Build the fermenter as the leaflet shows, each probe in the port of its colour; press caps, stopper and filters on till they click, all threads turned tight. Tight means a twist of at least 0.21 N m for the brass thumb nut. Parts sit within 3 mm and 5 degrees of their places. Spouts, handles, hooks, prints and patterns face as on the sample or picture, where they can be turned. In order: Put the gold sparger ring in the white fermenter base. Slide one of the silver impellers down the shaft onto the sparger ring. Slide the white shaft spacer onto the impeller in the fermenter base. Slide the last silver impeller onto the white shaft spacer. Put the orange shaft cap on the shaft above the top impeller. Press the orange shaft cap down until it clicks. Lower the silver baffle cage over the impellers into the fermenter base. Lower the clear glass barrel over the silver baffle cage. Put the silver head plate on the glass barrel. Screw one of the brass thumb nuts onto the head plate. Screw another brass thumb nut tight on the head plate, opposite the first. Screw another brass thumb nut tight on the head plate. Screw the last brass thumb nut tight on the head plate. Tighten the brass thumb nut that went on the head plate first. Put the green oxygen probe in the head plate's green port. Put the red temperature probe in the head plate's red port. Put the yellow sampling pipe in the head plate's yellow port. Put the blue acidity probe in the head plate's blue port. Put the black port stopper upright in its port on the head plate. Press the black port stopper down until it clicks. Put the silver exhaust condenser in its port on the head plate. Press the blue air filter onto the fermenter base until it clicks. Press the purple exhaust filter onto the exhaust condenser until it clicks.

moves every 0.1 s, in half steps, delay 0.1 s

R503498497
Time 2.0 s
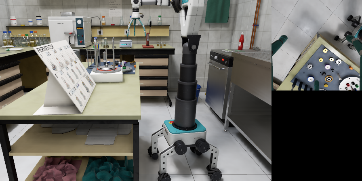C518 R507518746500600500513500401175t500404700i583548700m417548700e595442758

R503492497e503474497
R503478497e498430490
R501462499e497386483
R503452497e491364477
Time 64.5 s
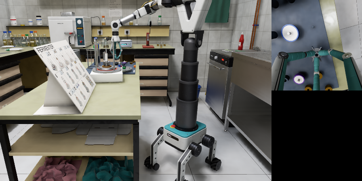C518 R460566722499600500572500569010t500489697i510506699m490505699e542458739

R499408363501490499500
R498418350501490499500e446488484
R499426346501490499500e439494480
R499428343501488499500t500511497i479490491m520491492e426498473
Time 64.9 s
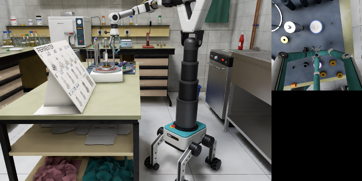C518 R460552702499600501569500573010t500489697i510506699m490506699e539455738

R501428342501488499500e418492467
R501432342501488499500e407490457
R501432342500490497500e405492452
R499430343499490499500
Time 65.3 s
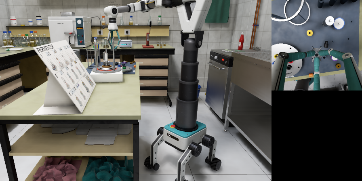C518 R459540677500600502564499577010t500489698i510506699m490506699e527454733

R501430344500488500500
R501430344500488500500
R502432343501488499500
R502432343501490499500
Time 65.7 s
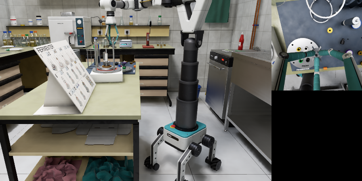C518 R459530652500600502559498581010t500489698i510506699m490506699e510452723

R502432343501490499500i479491490m521492491
R502430343500488500500e408468388
R501430344500488500500e415464381
R502430346500488500500e423458375
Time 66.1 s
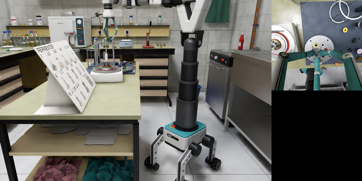C518 R458519626501600503554497584010t500489698i510506698m491506699e492448706

R502436343500490500500
R501444342500490500500
R502472340500488500500
R502504346500488500500i479492491
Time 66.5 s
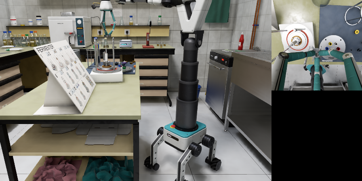C518 R457509601501600503549497587010t500489698i510506698m491506699e479441684

R504548375500490500500
R504580412
R504584453
R503566480
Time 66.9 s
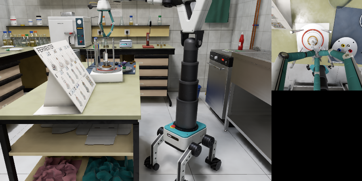C518 R457513579501600505544495590010t500489698i510507698m491506699e473441663

R501536496
hold
hold
hold
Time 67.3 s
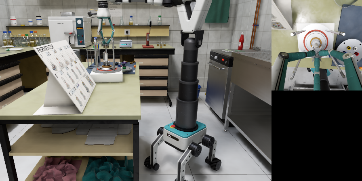C518 R457522577501600504543496590010t500489698i510507698m491507699e472445661

hold
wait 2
R506498503
hold
hold
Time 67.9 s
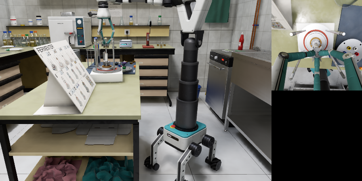C518 R457523577501600504543496590010t500489698i510507698m491507699e472445661

Rt500509497
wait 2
R503500500500500497500
R501504499500500494500
R501508499498500493500
R501508499498500493500
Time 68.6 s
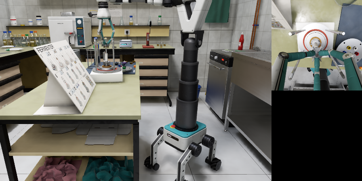C518 R457523577502600504543496590010t500489698i510507698m491506699e473445661

hold
R503500500
R503502500
R503508500
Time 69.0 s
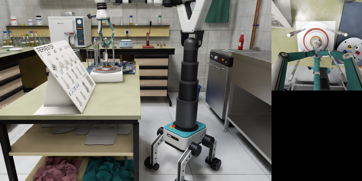C518 R457524577505600503543495590010t500489698i510507698m491506699e472446661

R503512500
R503512500
hold
Ri478492491m522492491
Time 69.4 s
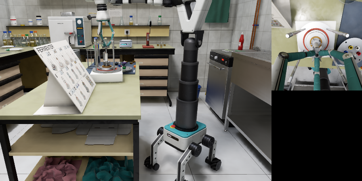C518 R457526577505600503543495590010t500489698i510507698m491506699e472447661

hold
hold
R503508500
R503518500
R503528500
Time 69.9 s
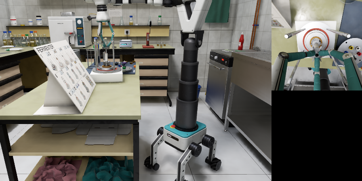C518 R457527577505600503543495590010t500489698i510507698m491507699e472447661

R504530499e500510500
R504526499e500508500
R503520500e500508500
R503512500e500502503
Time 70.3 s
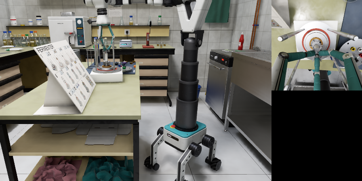C518 R457532577505600503543495590010t500489698i510507698m491507699e472449661

Re500504500
hold
hold
Rt500508498i478493491
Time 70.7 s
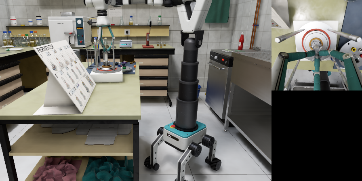C518 R457534577505600503543495590010t500489698i510507698m491507699e472449661

hold
hold
R503496500
Rt500504499i489496496m511496496
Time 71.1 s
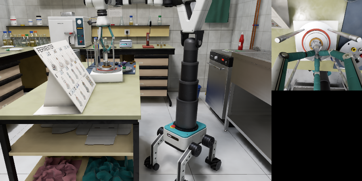C518 R457534577505600503543495590010t500489698i509507698m491507699e472449661

Rt500500499i500500501m500500501
Rt500499500i501501500m499501500
Rt500498500i501501500m499501500
Rt500498500i501501499m499501499
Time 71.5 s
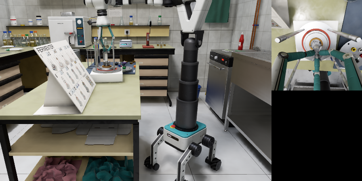C518 R457533577505600503543495590014t500488698i511508699m489508700e472449661

Rt500497500i502501499m498501499
Rt500493501i506503500m494503500
Rt500493501
Ri505502501m495502501
